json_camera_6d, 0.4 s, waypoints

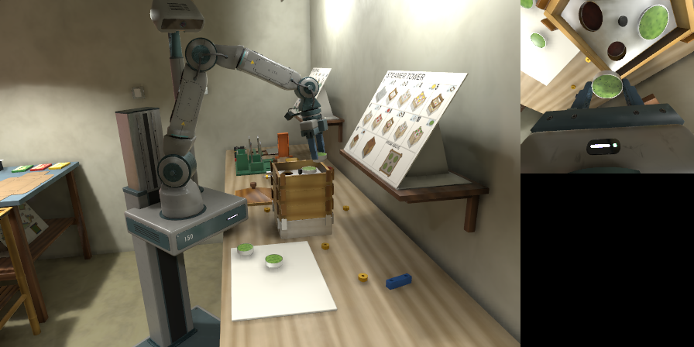R 199 -68 1235, 21 96 21, 50 -29 81, 54. Base. Camera 615, -6 -95 -29
{"arm": {"position": [0.199, -0.068, 1.235], "rotation": [-0.838, 0.066, 0.542, 0.504, -0.287, 0.815], "gripper": 0.054}, "base": [0.000, 0.000, 0.000]}

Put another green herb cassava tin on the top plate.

{"arm": {"position": [0.191, -0.036, 1.285], "rotation": [-0.757, 0.023, 0.652, 0.624, -0.271, 0.733], "gripper": 0.045}, "base": [0.000, 0.000, 0.000]}
